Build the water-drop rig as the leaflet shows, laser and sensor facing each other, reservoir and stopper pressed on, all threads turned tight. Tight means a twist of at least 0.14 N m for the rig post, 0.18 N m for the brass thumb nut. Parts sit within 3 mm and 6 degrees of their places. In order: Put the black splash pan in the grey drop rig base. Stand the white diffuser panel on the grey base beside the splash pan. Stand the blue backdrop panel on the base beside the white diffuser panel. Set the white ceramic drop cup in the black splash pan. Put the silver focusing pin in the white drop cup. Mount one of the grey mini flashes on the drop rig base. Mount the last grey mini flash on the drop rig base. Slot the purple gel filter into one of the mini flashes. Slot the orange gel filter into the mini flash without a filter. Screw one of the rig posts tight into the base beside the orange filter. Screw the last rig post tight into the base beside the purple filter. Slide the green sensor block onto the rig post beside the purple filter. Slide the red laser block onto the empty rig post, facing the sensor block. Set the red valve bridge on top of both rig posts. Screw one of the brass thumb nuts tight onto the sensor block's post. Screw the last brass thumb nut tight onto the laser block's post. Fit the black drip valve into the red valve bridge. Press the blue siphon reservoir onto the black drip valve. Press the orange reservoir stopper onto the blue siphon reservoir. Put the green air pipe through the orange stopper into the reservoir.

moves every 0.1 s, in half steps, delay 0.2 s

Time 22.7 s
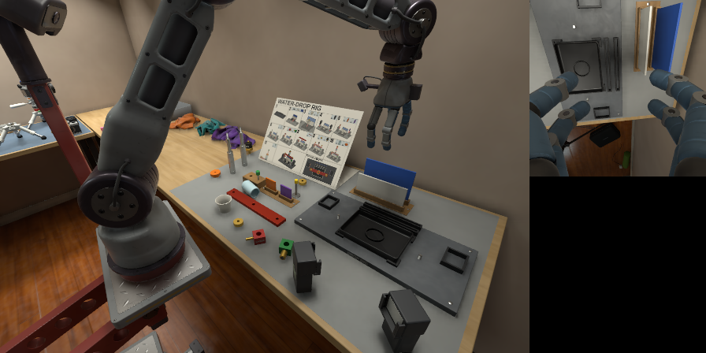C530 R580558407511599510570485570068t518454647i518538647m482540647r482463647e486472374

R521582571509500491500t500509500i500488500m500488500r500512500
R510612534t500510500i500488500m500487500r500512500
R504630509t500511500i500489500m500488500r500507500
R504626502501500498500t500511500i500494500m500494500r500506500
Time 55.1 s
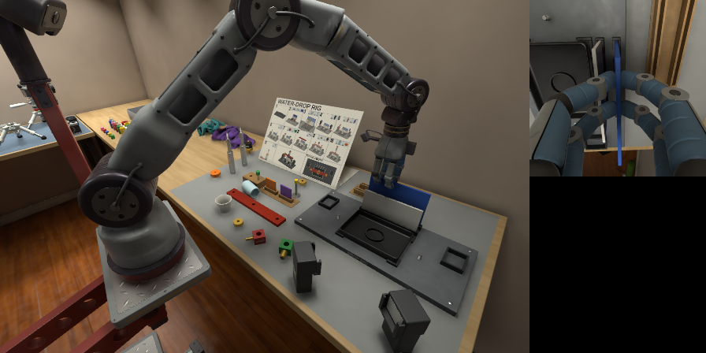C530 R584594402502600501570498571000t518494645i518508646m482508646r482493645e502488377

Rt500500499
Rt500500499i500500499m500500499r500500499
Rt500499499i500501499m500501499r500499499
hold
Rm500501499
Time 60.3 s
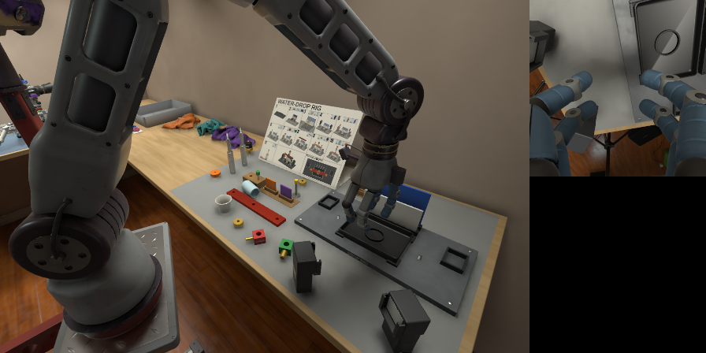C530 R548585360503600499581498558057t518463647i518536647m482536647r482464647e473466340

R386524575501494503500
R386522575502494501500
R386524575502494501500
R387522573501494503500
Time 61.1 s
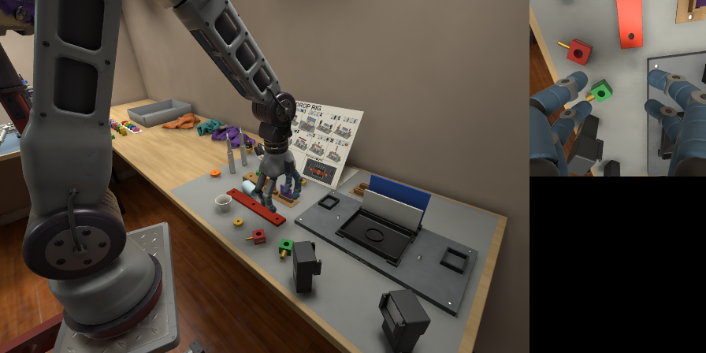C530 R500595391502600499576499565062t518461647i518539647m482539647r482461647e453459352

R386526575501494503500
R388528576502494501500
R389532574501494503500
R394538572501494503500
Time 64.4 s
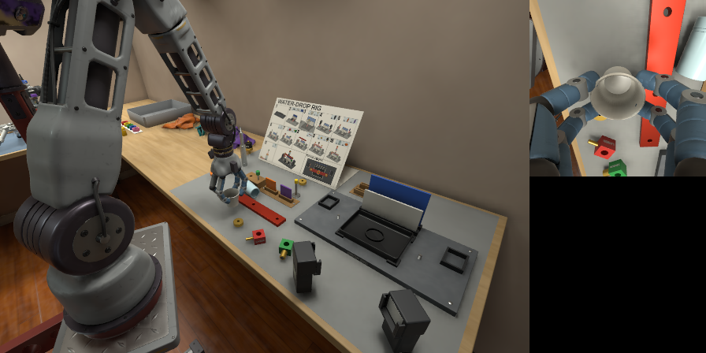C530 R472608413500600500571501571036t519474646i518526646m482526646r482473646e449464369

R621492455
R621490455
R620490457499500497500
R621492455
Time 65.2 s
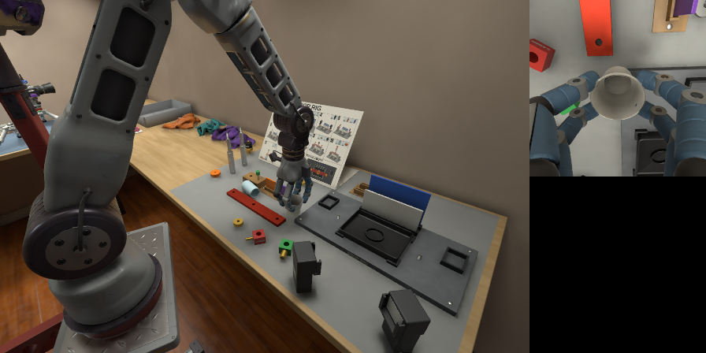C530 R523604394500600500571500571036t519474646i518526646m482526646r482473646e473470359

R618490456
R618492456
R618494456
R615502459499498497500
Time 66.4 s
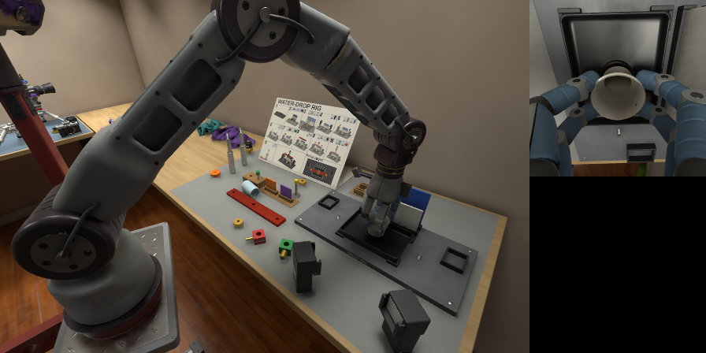C530 R572608377500600500570499571036t519474646i518526646m482526646r482473646e499489352

hold
R500502500
R499506497499500502500
R499510497
R501510498
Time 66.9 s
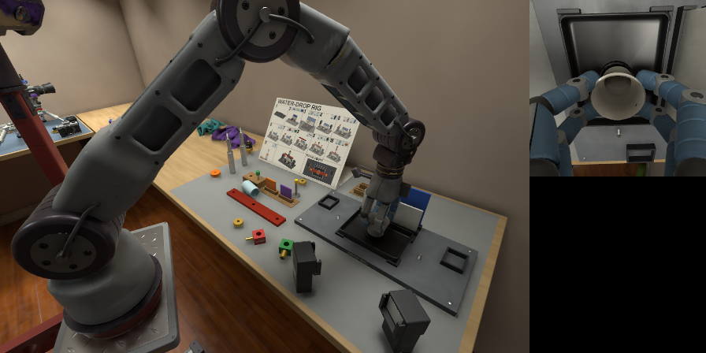C530 R572609377500600500570500571036t519474646i518526646m482526646r482473646e499490352

R500510500
R500510500
R500510500
hold
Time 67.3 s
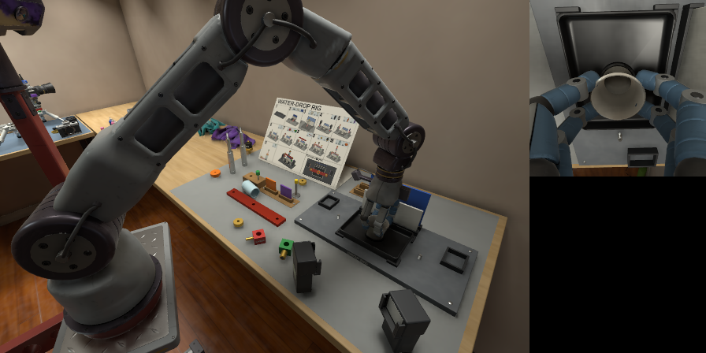C530 R572611377500600500570500571036t519474646i518526646m482526646r482473646e500491352

R500502500
hold
hold
Rt499508498i501488497m501488497r501512497
R500498500t500502500i500497500m500497500r500503500
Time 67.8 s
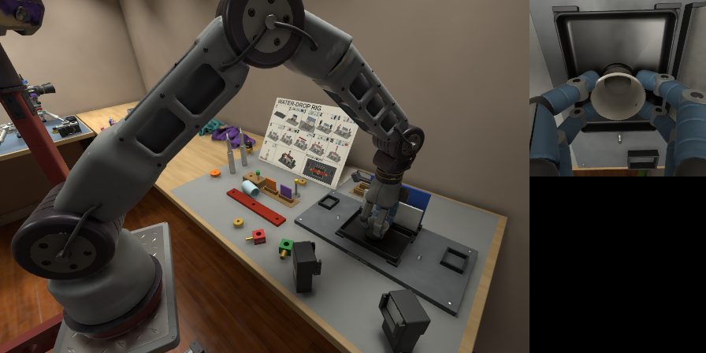C530 R572612377500600500570500571036t519474646i518527646m482526646r482473646e500491352

Rt500499500i500501500m500501500r500499500
hold
Rt500499500
Ri500501500m500501500r500499500
Rt500497500i500503500m500503500r500497500
Rt500492500i500508500m500508500r500492500
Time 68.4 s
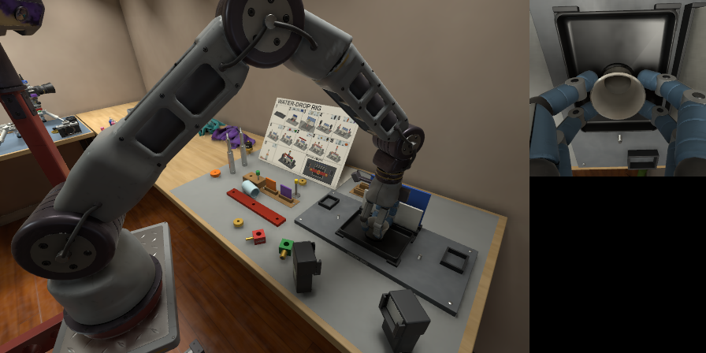C530 R572612377500600500570500571040t519472646i518529646m482528646r482471646e500491352

Rt500491500i500509500m500509500r500492500
Rt500494500i500505500m500505500r500495500
Rt499498500
hold
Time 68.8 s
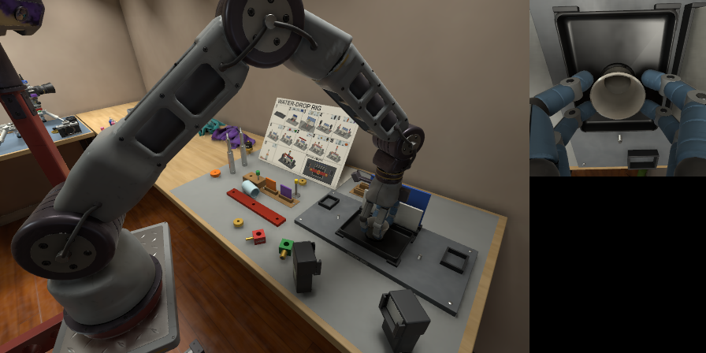C530 R572612377500600500570500571055t519464646i518536646m482536646r482465646e500491352

hold
R500474500
R496448503t500501500i500499500m500498500r500501500
R487424518500494500500t500505500i500495500m500495500r500505500
R470424537500486500500t500508500i500492500m500492500r500508500
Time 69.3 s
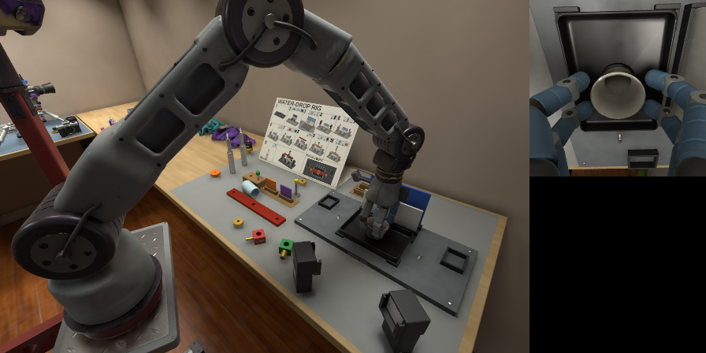C530 R572608377500600500570500571057t518464646i518536646m482536646r482464646e498489352

R450446564500474500500t500511500i500489500m500489500r500511500
R433478585500466500500t500511500i500489500m500488500r500511500
R424498598500462500500t500501500i500498500m500497500r500502500
R423498600500462500500t500506499i500491498m500491498r500509498
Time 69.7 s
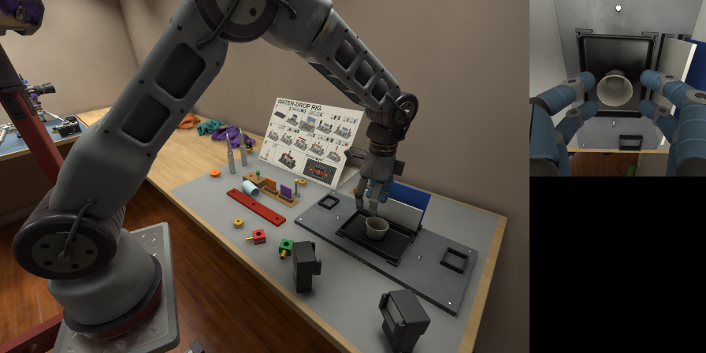C530 R564596386500600500560500580039t518473646i518528646m482528647r482472646e489481356

R423500600500460500500t500501500i500499500m500498500r500501500
R421500599500460500500t500504500i500496500m500497500r500504500
R424502598500462500500m500498500
R424502598501462503500t500507498i500490497m500490497r500510497
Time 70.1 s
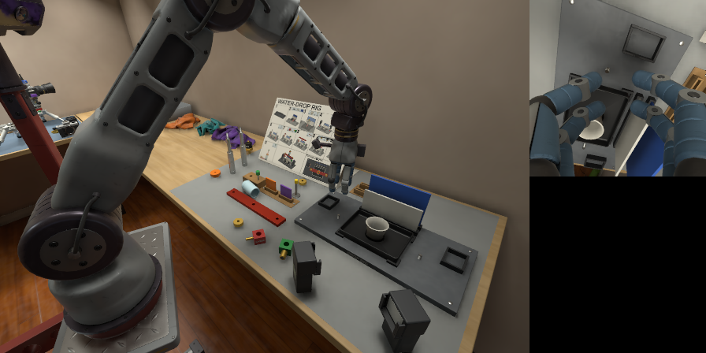C530 R548595407501600500535500594028t518478646i518522645m482521646r482478646e481479366

R425504597501462503500t500501501i500499501m500500501r500501501
R430510590500464500500t500503499i500496499m500496499r500504499
R452526561500476500500t500497501i500504502m500505502r500496502
R479536530502490501500
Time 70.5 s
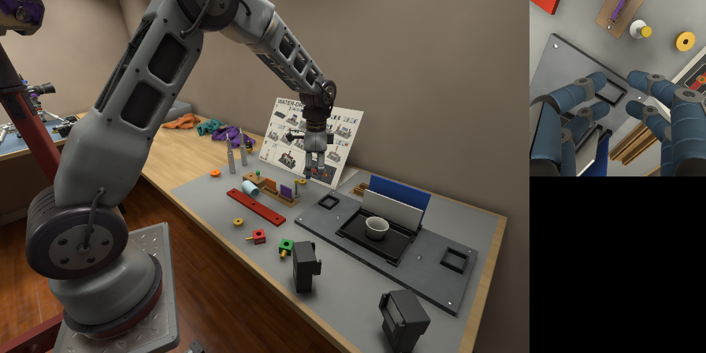C530 R532596428500600500508500600020t518482646i518517645m482517646r482483645e474480376

R496528509502498501500
hold
R500502500
hold
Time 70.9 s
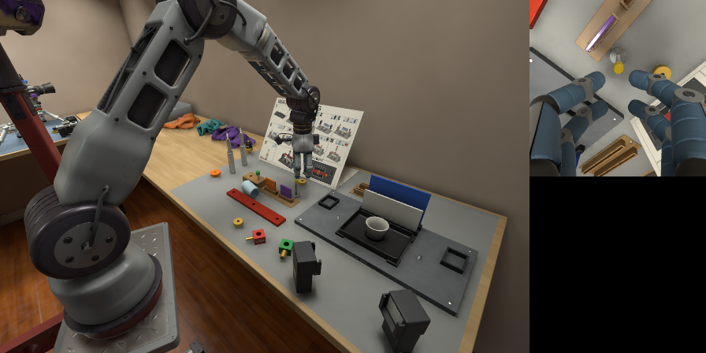C530 R527602434500600500500500600025t518480646i518520646m482520647r482480647e474482379

hold
R500514500
R500528500
R498534499
R498530499t500501500i500499500m500498500r500502500
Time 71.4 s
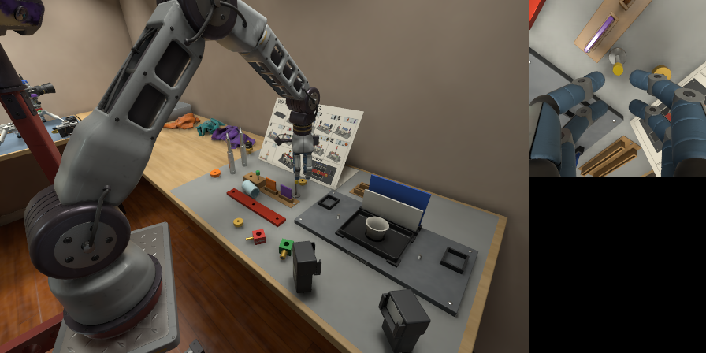C530 R527604434500600500500500600025t518479646i518520646m482520647r482480647e475483380

R500522500t500504500i500495500m500495500r500505500
R500512500
Rt500504500i500495500m500495500r500505500
Rt500504500i500495500m500495500r500505500
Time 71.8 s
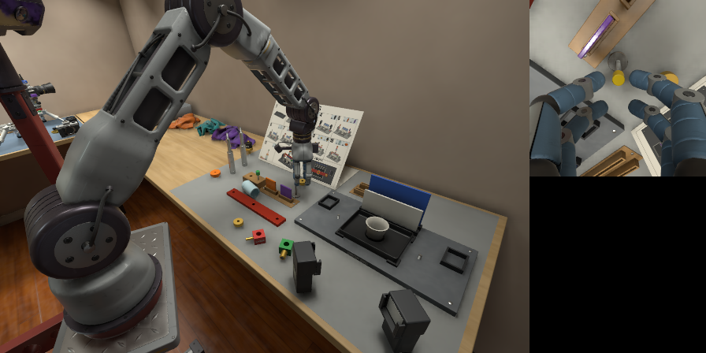C530 R527609434500600500500500600021t518482646i518518647m482518647r482482647e476485381

Rt500504500i500495500m500495500r500505500
Rt500504500i500495500m500494500r500505500
Rt500504500i500498500m500494500r500505500
Rt500499500i500500499m500494500r500505500
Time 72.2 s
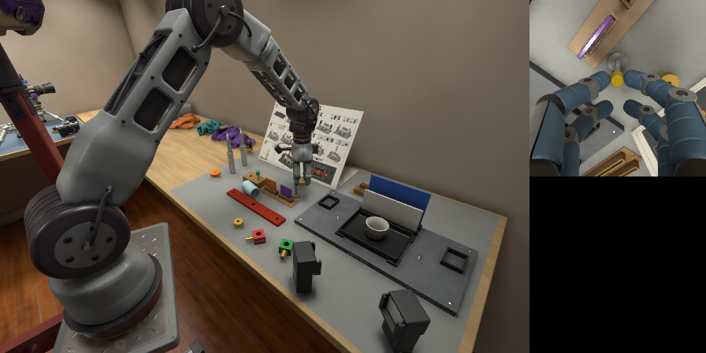C530 R527609434500600500500500600011t518486646i518513647m482512647r482488647e476485382

Rm500494500r500505500
Rt500503499i500494498m500496498r500504498
Rt500511496i500485494m500488493r500512494
Rt500517493i500477490m500480488r500520488
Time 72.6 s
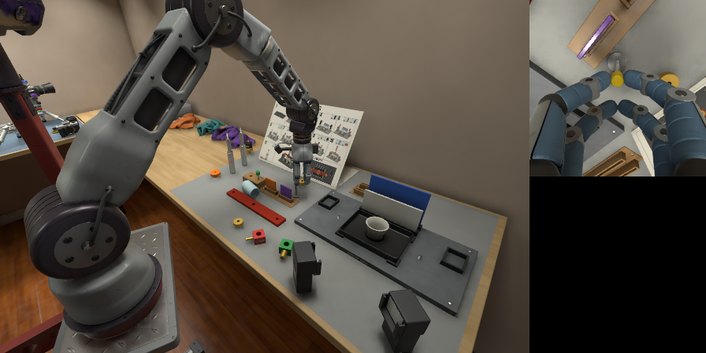C530 R527609434500600500500500600012t518486647i518513646m482506647r482492647e476485381

Rt500518492i500475488m500478487r500522487
hold
R500496500
R500472500
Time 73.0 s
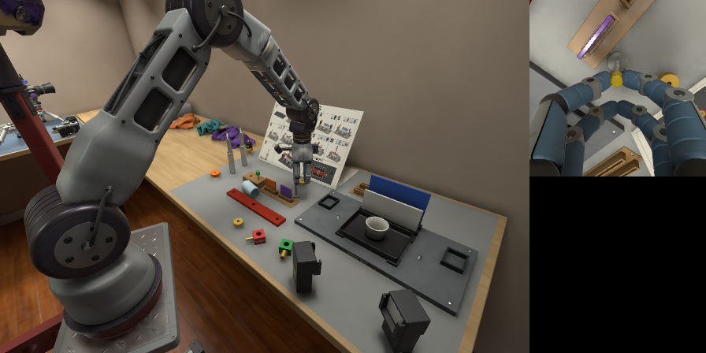C530 R527609434500600500500500600007t518488646i518511646m482505645r482494645e476485382

R500442500
R502406496
R509388487
R531396460
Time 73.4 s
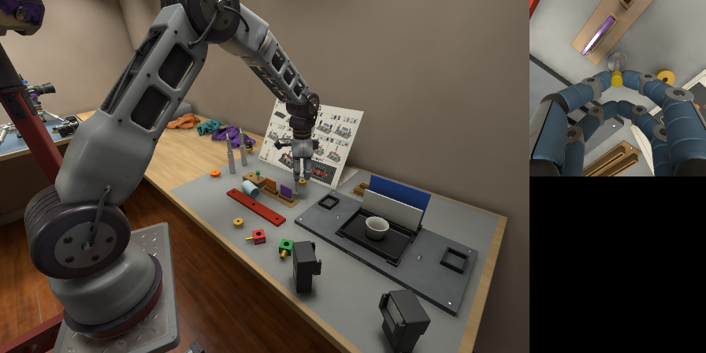C530 R527601434500600500500500600007t518488646i518511646m482505645r482494645e473481378

R555420434
R573446416
R580460408
R584468403
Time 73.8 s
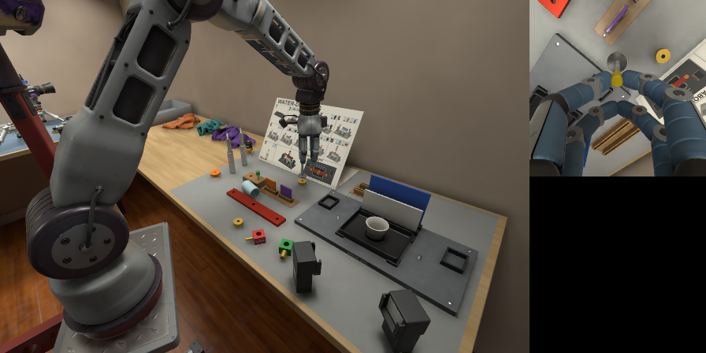C530 R535581424500600500500500600007t518488646i518511646m482505645r482494645e472474367

R583466405498498499500
R583470405
R581472404
R581478406
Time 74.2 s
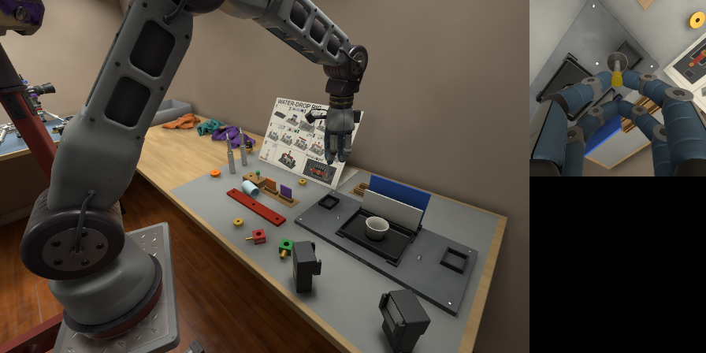C530 R553574404500600500499500600007t518488646i518511646m482505645r482494645e479474358

R576490411
R568516422
R554540437
R538566459
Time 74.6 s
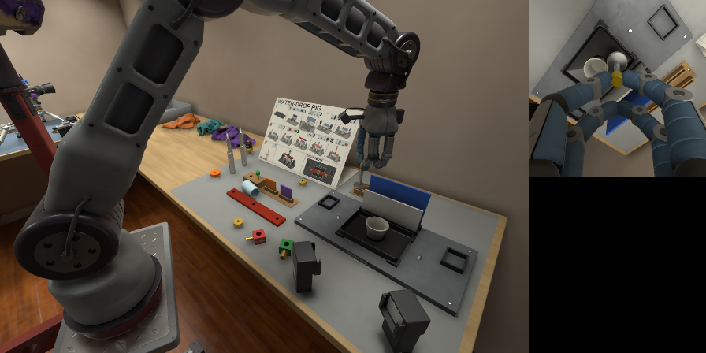C530 R569571385500600500499500600007t518488646i518511646m482505645r482494645e487478351

R524580474
R510582489
R502572496
R500556500
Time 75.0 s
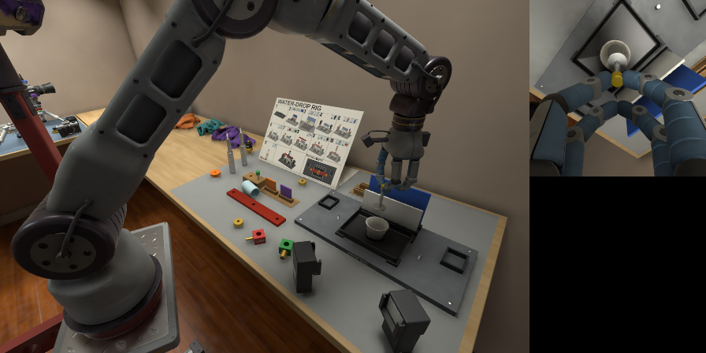C530 R576585377500600500499500600007t518488646i518511646m482505645r482494645e495484350

R502542501
R500526500
R499516502
hold
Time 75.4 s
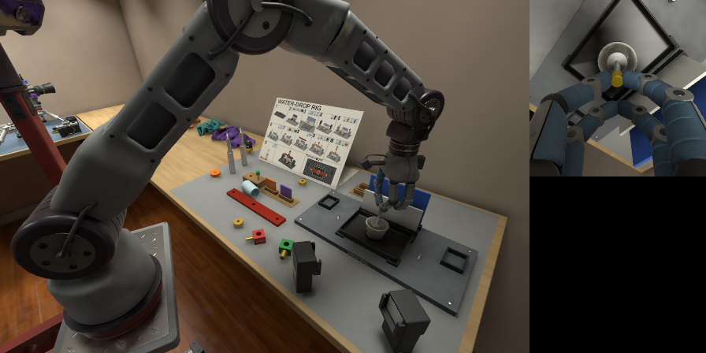C530 R576596377500600500499500600007t518488646i518511646m482505645r482494645e498488351

R500502500
hold
hold
hold
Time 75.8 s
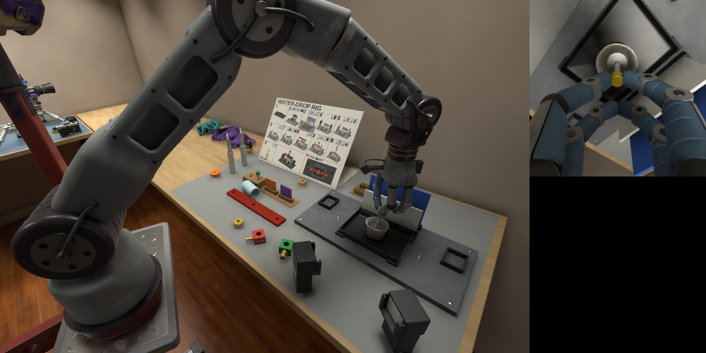C530 R576598377500600500499500600007t518488646i518511646m482505645r482494645e498488351

R500504500
R500508500
R500512500
R500512500
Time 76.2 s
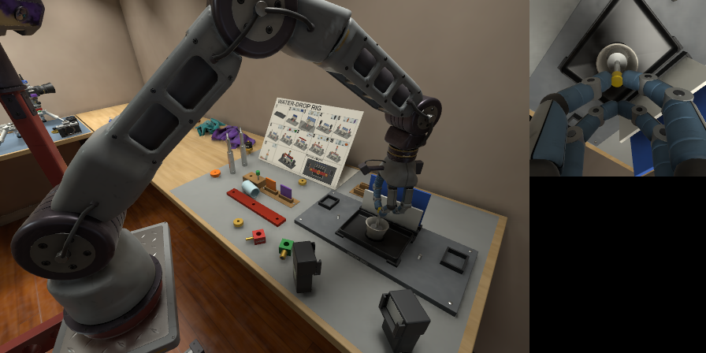C530 R576599377500600500499500600007t518488646i518511646m482505645r482494645e498488351

R500512500
R498512499
R498512499
R500512500
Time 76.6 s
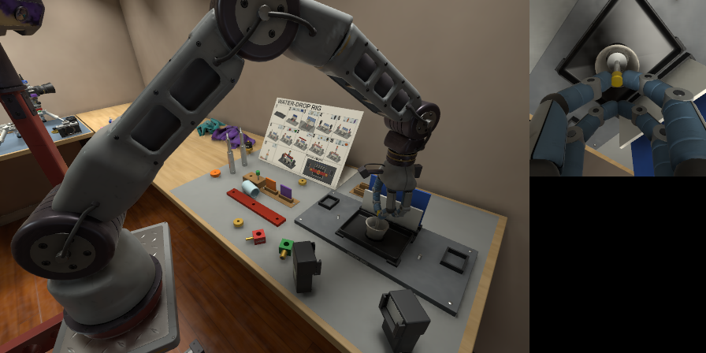C530 R576601377500600500499500600007t518488646i518511646m482505645r482494645e499489351

R500510500
hold
hold
R500498500t501514494i500479490m500482490r500518491
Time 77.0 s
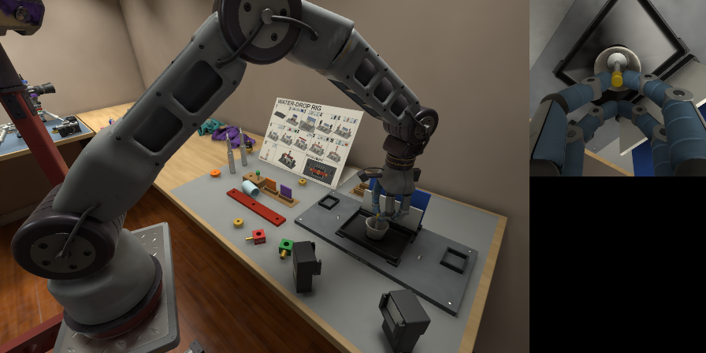C530 R576603376500600500499500600007t518488646i518511646m482505645r482494645e500490351

Rt500506498i500491497m500492497r500508497
Rt500499500i500500501m500500501r500500501
Ri500501500m500501500r500499500
hold
Rt500500499i500501499m500501499r500500499
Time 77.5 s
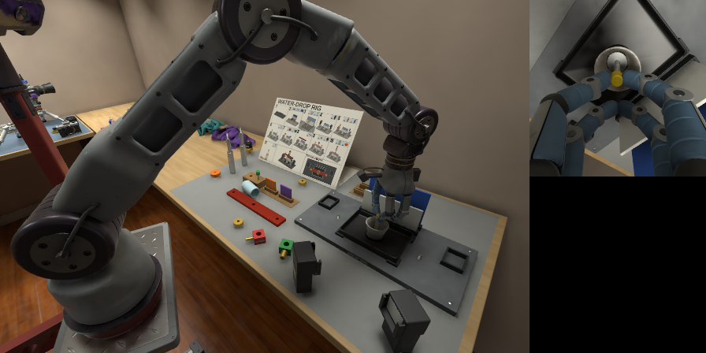C530 R576603376500600500499500600010t518487647i518512647m482506647r482493646e500490351

Rt500498499i500502499m500502499r500498499
Rt500494500i500506500m500507500r500493500
Rt500492500i500508500m500512501r500489501
Rt500494500i500506500m500511501r500489501
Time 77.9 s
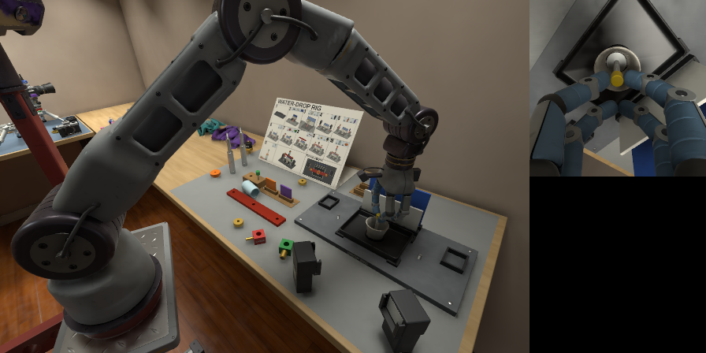C530 R576603376500600500499500600013t518485646i518514646m482508646r482492645e500490351

Rt500498500i500503500
R500486500t500501500m500504500
R500460500
R496442489500518500500t500497500i500504500m500505500r500496500
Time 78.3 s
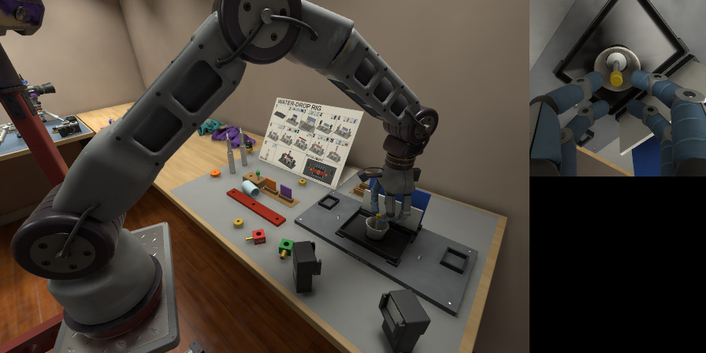C530 R576603376500600500499500600026t518478646i518520646m482519646r482481646e499489351

R489446463500552500500t500493500i500507500m500508500r500492500
R484460438500582500500t500490500i500510500m500510500r500489500
R480478428502598501500t500489500i500511500m500512500r500488500
R479488425502602501500t500489500i500512500m500512500r500488500
